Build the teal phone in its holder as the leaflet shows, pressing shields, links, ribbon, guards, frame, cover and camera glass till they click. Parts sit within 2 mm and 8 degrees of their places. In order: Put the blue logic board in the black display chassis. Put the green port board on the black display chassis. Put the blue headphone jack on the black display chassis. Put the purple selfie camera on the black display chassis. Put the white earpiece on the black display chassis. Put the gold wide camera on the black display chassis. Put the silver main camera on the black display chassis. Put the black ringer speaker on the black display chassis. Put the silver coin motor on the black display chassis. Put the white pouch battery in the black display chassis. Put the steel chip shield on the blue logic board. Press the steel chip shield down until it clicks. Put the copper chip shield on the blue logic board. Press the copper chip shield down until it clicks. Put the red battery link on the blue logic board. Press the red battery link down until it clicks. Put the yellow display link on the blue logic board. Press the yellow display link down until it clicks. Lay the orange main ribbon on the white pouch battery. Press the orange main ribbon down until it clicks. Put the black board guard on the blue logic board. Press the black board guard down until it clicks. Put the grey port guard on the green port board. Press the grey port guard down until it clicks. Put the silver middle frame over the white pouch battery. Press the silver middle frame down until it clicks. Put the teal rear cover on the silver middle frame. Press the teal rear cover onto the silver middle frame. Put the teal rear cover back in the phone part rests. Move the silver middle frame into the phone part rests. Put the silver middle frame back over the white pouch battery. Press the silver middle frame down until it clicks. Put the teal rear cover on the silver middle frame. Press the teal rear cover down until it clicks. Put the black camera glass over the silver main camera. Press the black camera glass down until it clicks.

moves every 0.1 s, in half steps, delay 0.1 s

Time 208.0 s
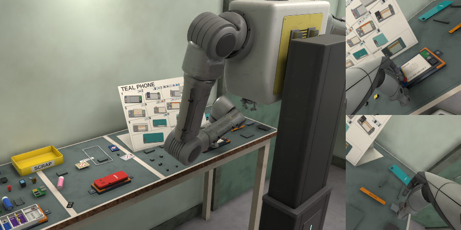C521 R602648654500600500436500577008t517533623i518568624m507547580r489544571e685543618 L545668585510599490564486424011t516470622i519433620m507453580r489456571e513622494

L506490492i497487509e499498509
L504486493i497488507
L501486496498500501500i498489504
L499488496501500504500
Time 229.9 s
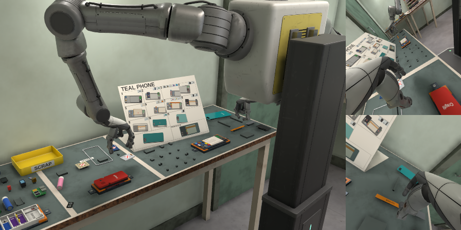C521 R591658644493600495443500582008t517533623i518568624m507547580r489544571e683560615 L451648536500600501427500432063t512489634i525409635m506410635r489457572e432520482

L482500482498510499500e499506498
L491500490499506498500e499508498
L497498497500504500500
L499498498
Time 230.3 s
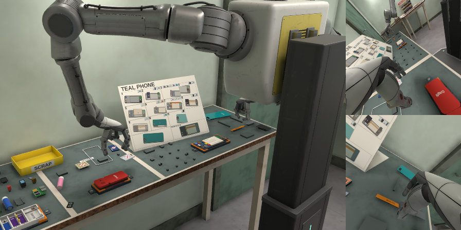C521 R591658645493600495443500582008t517533623i518568624m507547580r489544571e683560616 L449648534501600500423500436063t512489634i525409635m506410635r489457572e431521480

hold
hold
R494510494e489510505
R488524489
R483540484
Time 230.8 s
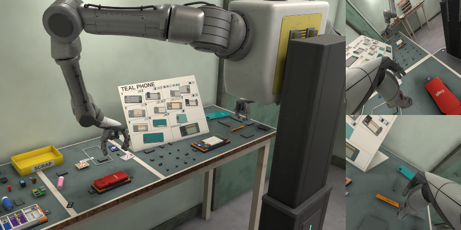C521 R590659644493600496442500582008t517533623i518568624m507547580r489544571e681562616 L449648534500600500423500436063t512489634i525409635m506410635r489457572e431521480

R482546482
R487540485
R495526491
R499514496
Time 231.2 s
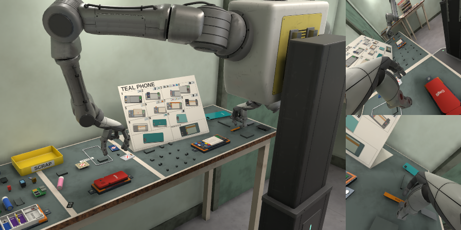C521 R587668641493600495443500582008t517533623i518568624m507547580r489544571e679571613 L449648534500600500423500436063t512489634i525409635m506410635r489457572e431521480

R502506499
R502502499
hold
hold
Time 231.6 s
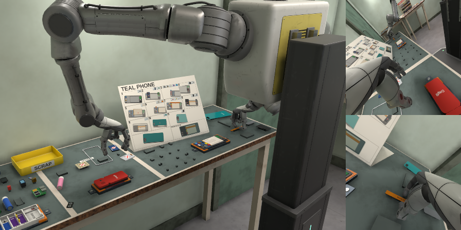C521 R587670642493600495443500582008t517533623i518568624m507547580r489544571e679572613 L449648534500600500423500436063t512489634i525409635m506410635r489457572e431521480

hold
hold
hold
R502498499
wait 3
Rt501504500i501496500
Rt501506500i501495500
Ri501495500
Rt501506500i500495500
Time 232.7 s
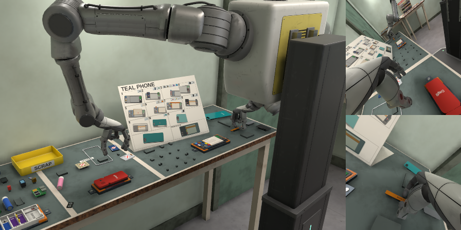C521 R587670642493600495443500582002t517537623i519564624m507547580r489544571e679571613 L449648534500600500423500436063t512489634i525409635m506410635r489457572e431521480

Rt501506500i500495500
Rt501506500i500495500
Rt500502499i500498499
Rm500500498r500500499
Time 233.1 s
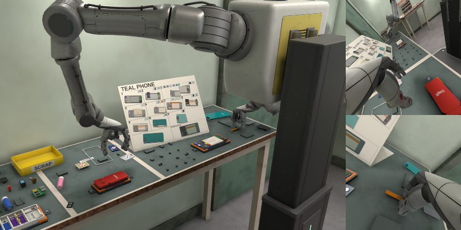C521 R587669642493600495443500582000t518541623i519561625m507547580r489544571e679571613 L449648534500600500423500436063t512489634i525409635m506410635r489457572e431521480

Rr500500498
R502496499m500500498
R501490498
R501484498t500502500m500500499r500500499
R501478498
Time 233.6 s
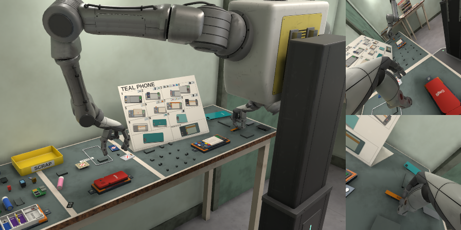C521 R587668641493600495443500582000t518541622i519560623m507547578r489544569e679570613 L449648534500600500423500436063t512489634i525409635m506410635r489457572e431521481

R499470498498500501500
R488468487t500502499i500499499
R472474469e486502510
R453484448501500502500i500498500e476526505
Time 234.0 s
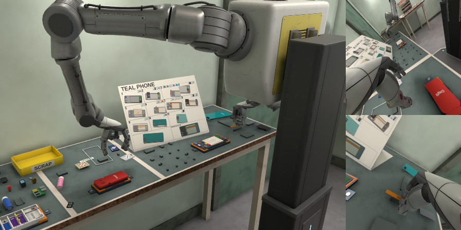C521 R586663640493600495443500582000t518542622i519560623m507547577r489544568e679568615 L449648534500600500423500436063t512489634i525409635m506410635r489457572e431521480

R438494433e466548500
R432498427501500502500e458562494
R429498424501500502500e453568491
R429498424e451568490
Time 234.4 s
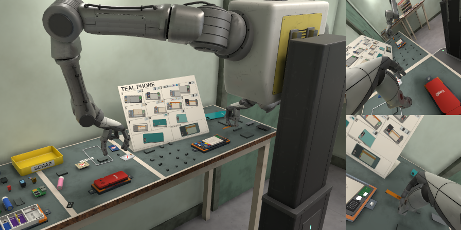C521 R573662627491600495443499582000t518542622i519560624m507547577r489544568e672579614 L449648534500600500423500436063t512489634i525409635m506410635r489457572e431521480

R429498425499500502500e445570485
R429498425e442568480
R431500425501498504500e439568477
R438500435e441558478
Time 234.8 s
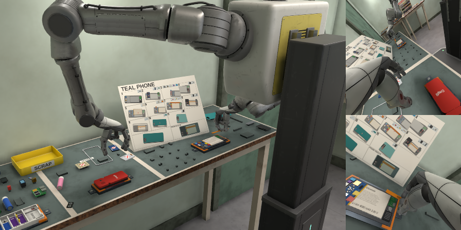C521 R557662612490599495443499582000t518542622i519560624m507547577r489544568e660593610 L449648534500600500423500436063t512489634i525409635m506410635r489457572e431521480

R456502451501500502500e455544482
R474502468
R488506483
R496506493
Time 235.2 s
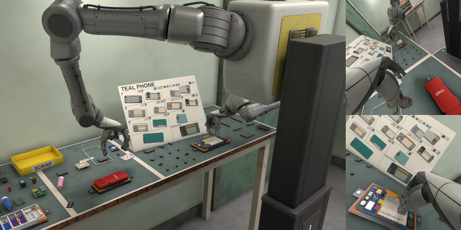C521 R549662603489599496443497582000t518542622i519560624m507547577r489544568e654600607 L448648534500600500423500436063t512489634i525409635m506410635r489457572e431521480

R499504498
hold
R502500499
hold
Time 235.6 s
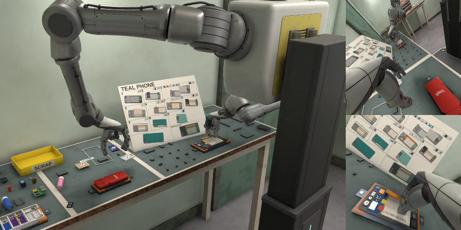C521 R548663602489599495443497582000t518542622i519560624m507547577r489544568e653600607 L449648534500600500423500436063t512489634i525409635m506410635r489457572e431521480

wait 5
R502500501
hold
hold
hold
R502506501498492501500
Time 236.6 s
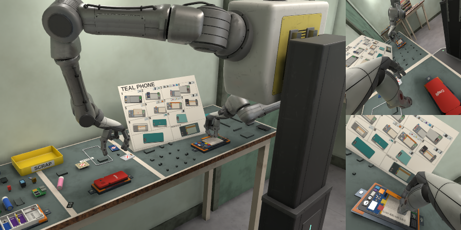C521 R548663603489599495443497582000t518542622i519560624m507547577r489544568e653600607 L449648534500600500423500436063t512489634i525409635m506410635r489457572e431521480

R506512505498486501500
R506514505498488501500
R502510501
R502508499
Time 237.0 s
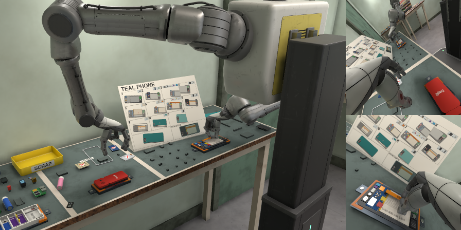C521 R549666603489599493437498578000t518542622i519560624m507547577r489544568e655598608 L449648534500600500423500436063t512489634i525409635m506410635r489457572e431521480

R501506498
hold
hold
hold
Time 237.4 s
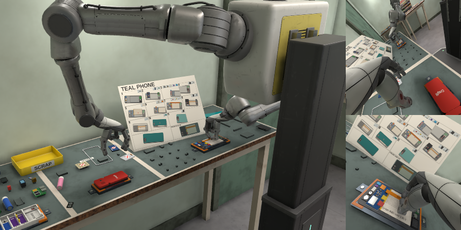C521 R549667603489599493437498578000t518542622i519560624m507547577r489544568e654599608 L449648534500600500423500436063t512489634i525409635m506410635r489457572e431521480

hold
Rt500499500i500501499r500500501
R502500499t499494500i499505499m500500502r500500502
Rt499491500i499508500r500500503
Rt499492500i499508500m500500502
R502498499
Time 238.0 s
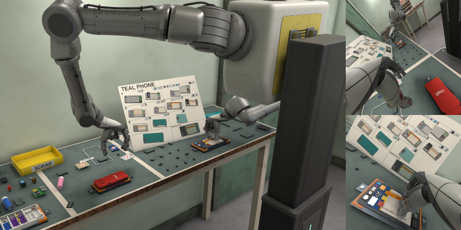C521 R549667603489599493437498578004t517536622i518566624m507547579r489544571e654599608 L449648534500600500423500436063t512489634i525409635m506410635r489457572e431521480

hold
hold
R502498499
R502492499
R502488499
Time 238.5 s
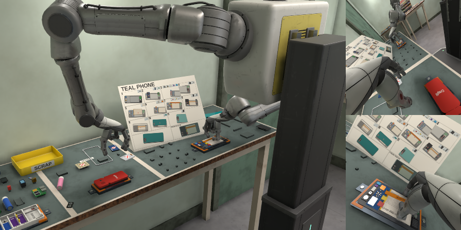C521 R549667603489599493437498578009t517533622i518569623m507547580r489544571e655599608 L449648534500600500423500436063t512489634i525409635m506410635r489457572e431521480

R502486499
R504488501t500498500i500502500
R516488504498500492500t500497500i500503500e498484520
R530492508495498485500e497474530
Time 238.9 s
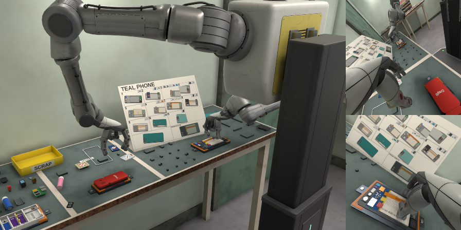C521 R549665604489599493437499578010t517532622i518570623m507547580r489544571e655597609 L449648534500600500423500436063t512489634i525409635m506410635r489457572e431521480

R537494512494498479500t500498500
R537494512494498479500
R535494510494498481500
R528494508495498485500
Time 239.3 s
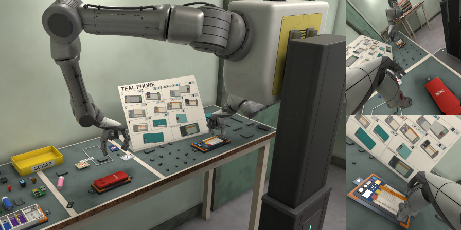C521 R557663606503599489437511577013t516530622i518572623m507547580r489544571e656591615 L449648534500600500423500436063t512489634i525409635m506410635r489457572e431521480

R520496504498498488500
R511498503
R506498500499500496500
hold
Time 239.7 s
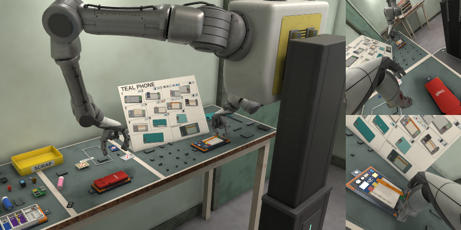C521 R561663607510599487437517576013t516530622i518572623m507547580r489544571e656590617 L449648534500600500423500436063t512489634i525409635m506410635r489457572e431521480

hold
hold
R492502502
R487506504502500501500
